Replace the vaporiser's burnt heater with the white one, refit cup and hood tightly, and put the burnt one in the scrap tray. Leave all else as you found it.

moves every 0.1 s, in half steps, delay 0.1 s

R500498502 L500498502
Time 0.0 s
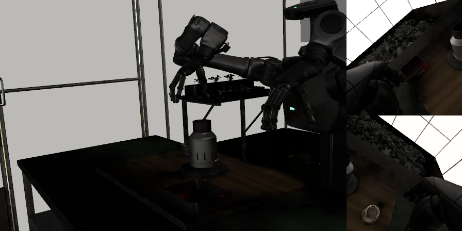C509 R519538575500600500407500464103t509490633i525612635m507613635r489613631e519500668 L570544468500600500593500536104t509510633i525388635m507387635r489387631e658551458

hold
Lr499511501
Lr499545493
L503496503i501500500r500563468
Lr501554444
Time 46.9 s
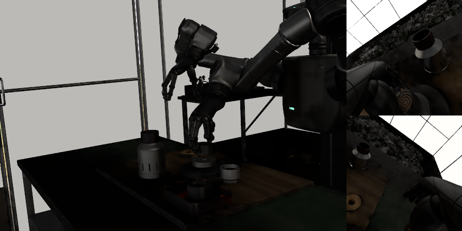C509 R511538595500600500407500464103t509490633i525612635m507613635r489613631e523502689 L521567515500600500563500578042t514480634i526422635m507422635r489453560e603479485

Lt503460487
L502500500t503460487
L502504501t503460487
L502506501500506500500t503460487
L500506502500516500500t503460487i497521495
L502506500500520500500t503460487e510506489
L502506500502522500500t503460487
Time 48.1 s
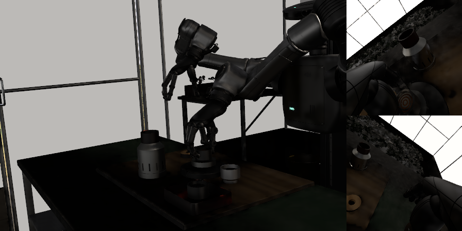C509 R511538594500600500407500464103t509490633i525612635m507613635r489613631e523502689 L521571516500600500580500559042t514480634i526422636m507421635r489453560e606482480

L502510501t503460487
L502514501502500500500t503460487
L502518501t503460487
L502522500t503460487
L502524501t504460487
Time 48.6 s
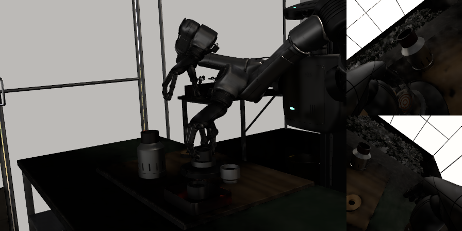C509 R512538595500600500407500464103t509490633i525612635m507613635r489613631e522502689 L521572516499600500581500559042t514480634i527423636m507422635r489453560e606483480

L502522501t504460487
L502518501t504460487
L502512501t504460487
L502508501t504460487
L502504501t504460487
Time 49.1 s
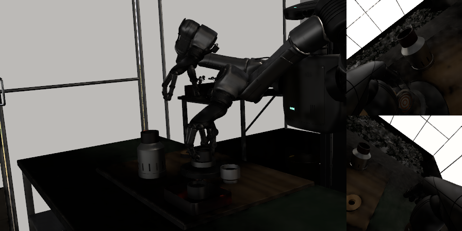C509 R512538594500600500407500464103t509490633i525612635m507613635r489613631e522502689 L521572515500600500581500559042t514480634i527423635m507422635r489453560e606483479

L502500501t504460487e495496505
L502494501t504460487
Lt504460487
Lt504460487
Lt504460487
Lt504460487
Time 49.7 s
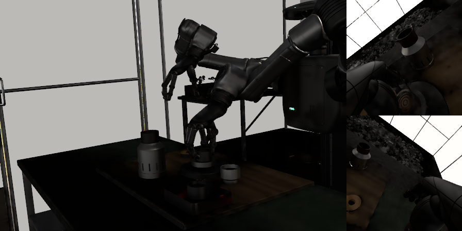C509 R511538594500600500407500464103t509490633i525612635m507613635r489613631e523502689 L521572515500600500581500559042t514480634i527423636m507422635r489453560e607482480

Lt503466490i497518495m499517494
Lt501485497i499508498m499507498
L502496501500498500500t500501500i500499500m500500501
Lm500499500
L502494501
L502480501t500500499i500499500m500500499
L502462500500502500500t500501500i500498500m500499500
L513452485t499504500i499494500m500495500r500501502
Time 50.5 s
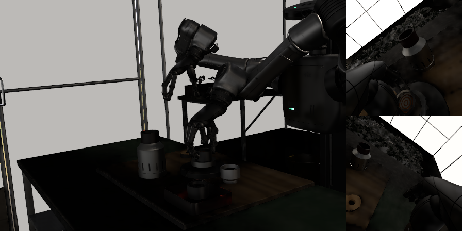C509 R511538594500600500407500464103t509490633i525612635m507613635r489613631e523502689 L521570516500600500580500559047t513483634i527420636m507419636r489453560e607481480

L526454463t499506500i499492500m500491500r500503506
L540474437t499507500i499490500m500490500r500503507e563494472
L551500420t499508500i499490500m500489500r500502507e573510462
L552516417t499508500i499490500m500489500r500501505e571524460
L548526425t499509500i500490500m500489500e561528465
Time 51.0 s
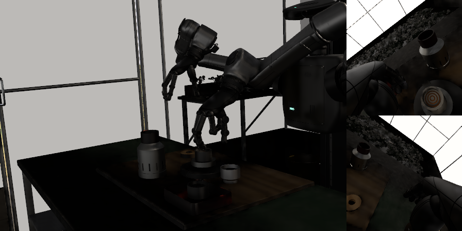C509 R511538595500600500407500464103t509490633i525612635m507613635r489613631e523502689 L529562503500600500581500559066t512490634i526409636m507408636r489456567e622479474

L536530444m500494500r500500502e541526474
L523532466e519522483
L511522485
L503508497
hold
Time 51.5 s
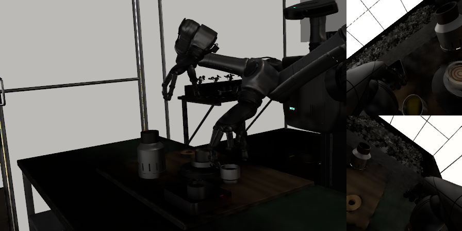C509 R511538594500600500407500464103t509490633i525612635m507613635r489613631e523502689 L537570489500600501581500559085t510499634i526399636m507398636r489457571e633485467

L502498501
L502500501t500499500i500499500
L501514504t501495500i500503499m500504499
L501532506t501492500i500506499m500507499
L501536506t502490500i500509500m500510500
L501530504t502489500i500510500m500511500
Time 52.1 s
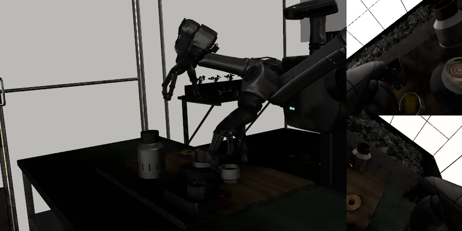C509 R512538594500600500407500464103t509490633i525612635m507613635r489613631e522502689 L537574490500600500581500559077t511495634i526402635m507402635r489457571e632487467

L500516502t502489500i500511500m500511500
L502504501t502489500i500511500m500511500
Lt502491500i500511500m500511500
Lt501491500i500511500m500511500
Lt500499500i499500500m500501500
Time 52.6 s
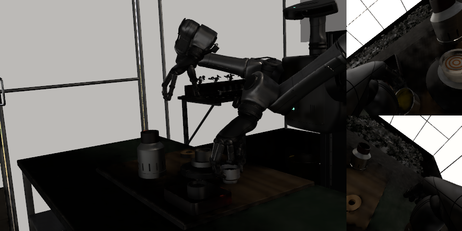C509 R512538594500600500407500464103t509490633i525612635m507613635r489613631e523502689 L537578490500600500581500559047t513481634i526418635m507418636r489457571e630489466

Lt501490498i499502499m499503498r500500498
Lt502480496i499505498m499506497r500500497
Lt502478495i499509498m499509497r500500497
Lt502479496i499512498m500512497r500500497
Lt501479496r500500497
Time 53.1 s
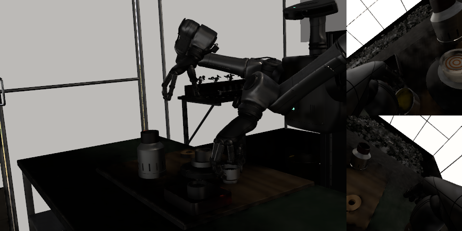C509 R511538594500600500407500464103t509490633i525612635m507613635r489613631e523502689 L537578490500600500581500559045t514479634i526418635m506418635r489456568e630489466

L500486502t501480496r500500497
L500470502t501479496r500499497
L496454509t501479495r500499497e501474512
L491442521t501478495r500499497e492466518
L479436540498500500500t501478495r500499497e475464525
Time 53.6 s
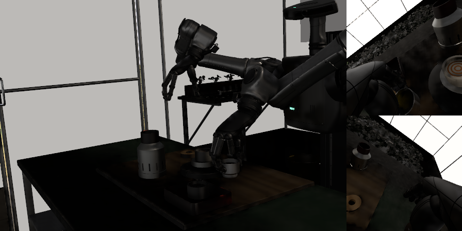C509 R512538594500600500407500464103t509490633i525612635m507613635r489613631e523502689 L537573490500600501581500559045t514480634i526419635m507419635r489456564e631486467

L467438557t501479495e456462531
L459448570t501479495r500499499e443464538
L458456574t501479495r500499499e438468542
L459472570t501479495e438476542
L466488562t501479496e441486537
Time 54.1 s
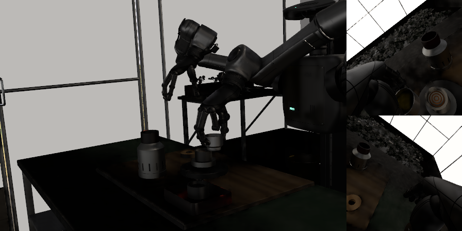C509 R511538594500600500407500464103t509490633i525612635m507613635r489613631e523502689 L527558506500600500581500559045t514480634i526419635m507419635r489454561e621477476

L477506543t501479496e454500523
L489520523t501479496e468510512
L498518507t501478495e482510502
Lt501478495
Lt501478495
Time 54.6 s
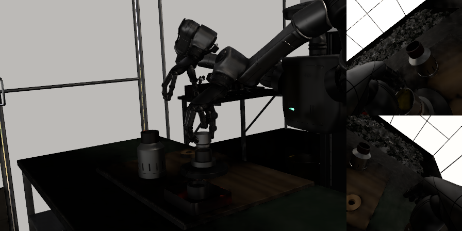C509 R511538594500600500407500464103t509490633i525612635m507613635r489613631e523502689 L521560516500600500581500559045t514480634i526420635m507419635r489454560e611476482

L502498501t501478495
Lt501478495
Lt501478495
L502500500t500478495
L502504500t500478495
L502508500500496500500t500478495
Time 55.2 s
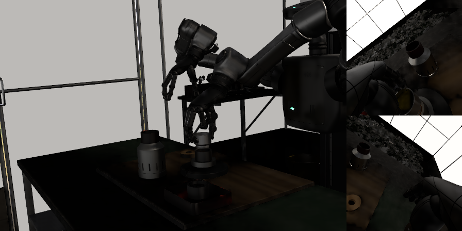C509 R511538595500600500407500464103t509490633i525612635m507613635r489613631e523502689 L521560516500600500581500559045t514480634i526420635m507419635r489454560e610476482

L502510501500488500500t500478495
L502510501500480500500t500478495
L502508501500476500500t500478495
L502506501500478500500t500478495
L502504500500478500500t500478495
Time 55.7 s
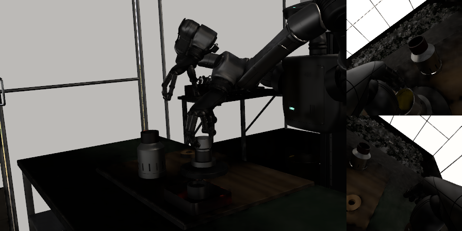C509 R511538595500600500407500464103t509490633i525612635m507613635r489613631e522502689 L522563516500600500572500569045t514480634i526420635m507419635r489454560e607477483

L502502500500480500500t500478495
L502500501t500478495
Lt500478495
Lt500478495
Lt500479495
Lt500487498i499506499m500507498
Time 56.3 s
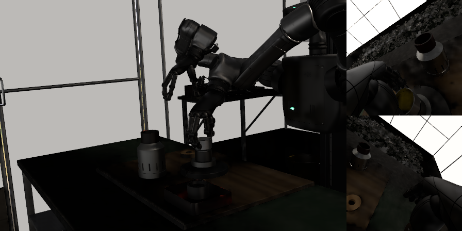C509 R511538594500600500407500464103t509490633i525612635m507613635r489613631e522502689 L522564516500600500563500578045t514480634i526419635m507419635r489454560e604476486

L502502500500498500500t500498500i500501500m500501500
Lt500501500i500499500m500499500
L502500501500498500500
L502494501t500501500i500499500m500499500
L502474501500502500500i500499500m500499500e506486507
L496454501t499503500i500496500m500496500e511478510
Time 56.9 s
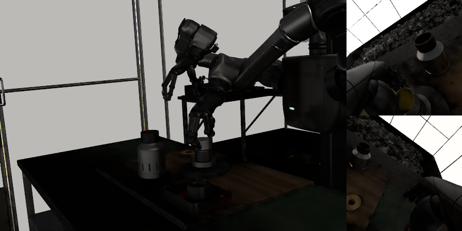C509 R511538595500600500407500464103t509490633i525612635m507613635r489613631e522502689 L522564516500600500562500579049t513482634i526418635m507417635r489454560e603476486

L484438500t499507500i500493500m500493500r500502504e508476515
L463436499t499509500i500490500m500490500r500501506e491480523
L434450500t498510500i500489500m500489500r500500507e466492531
L413464498t498510500i500489500m500489500r500501506e447506537
L405474498t499508500i500492500m500492500r500501505e438516542
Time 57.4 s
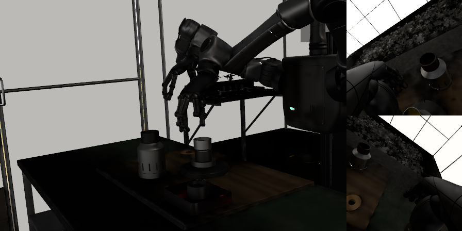C509 R512538595500600500407500464103t509490633i525612635m507613635r489613631e523502689 L513550516500600500562499578069t512491634i526407635m507407635r489455566e603471491

L407480498r500502503e437522544
L413486498r500501502e439528544
L426496499e443532538
L446512499e457532527
L469516499e471526517
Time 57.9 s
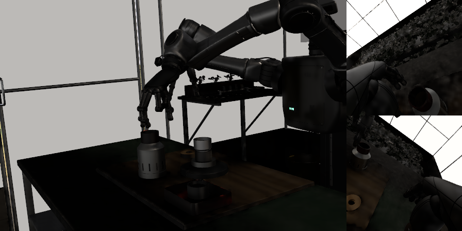C509 R511538595500600500407500464103t509490633i525612635m507613635r489613631e523502689 L488546515501600501562499578085t510499634i526399635m507399635r489457571e587476503

L489510498
hold
hold
hold
L500520500t500497500i500503500m500503500
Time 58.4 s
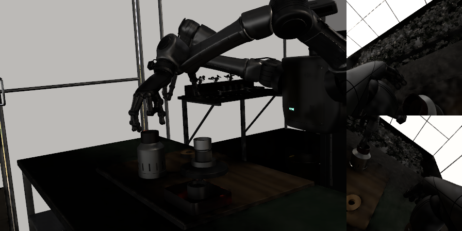C509 R511538595500600500407500464103t509490633i525612635m507613635r489613631e523502689 L484548515500600500563500578085t510499634i526399635m507399635r489457571e584479505

L500540502t501494500i500507500m500506500
L500542502t501491500i500510500m500509500
L502532500t502489500i500511500m500510500
L504516499t502489500i500511500m500511500
Lt502489500i500511500m500511500
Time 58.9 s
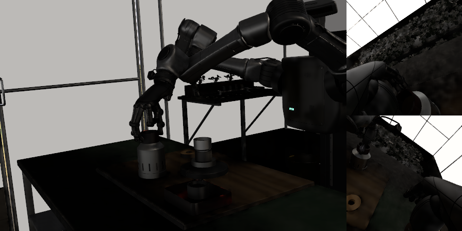C509 R511538595500600500407500464103t509490633i525612635m507613635r489613631e523502689 L483556516500600500562500578066t512491634i526409635m507408635r489457571e582483504

Lt502490500i500511500m500511500
Lt501491500i500511500m500511500
Lt500502500i499500500m500504500
Lt501486498i498506499m500505498r500499499
Lt503470493i498512497m499511495r500500497
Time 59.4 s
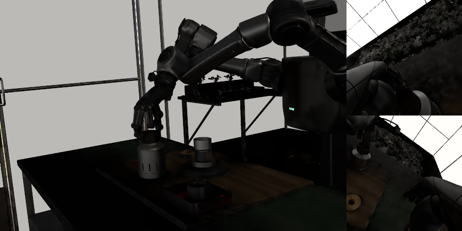C509 R511538595500600500407500464103t509490633i525612635m507613635r489613631e523502689 L483557516500600500562500578047t513483634i526421636m507420636r489457571e582483504

Lt504459487i498519495m499517493
Lt504461488r500500497
L502496500t504460487i498522494m500520493r500500497
L502482500t504461487r500500497
L504462501t504460487r500499497e502484510
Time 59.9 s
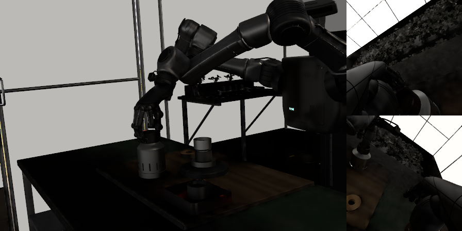C509 R511538595500600500407500464103t509490633i525612635m507613635r489613631e523502689 L484557516500600500562500578044t514480634i526421635m507420635r489457567e582483504

L515440501499490502500t504460487r500499497e508470515
L527424502499480502500t504460487r500499497e512464516
L546420501500476500500t504460487r500499497e523458509
L562422499500476498500t504460487e532454503
L568434500500476498500t504460487r500499498e535458500
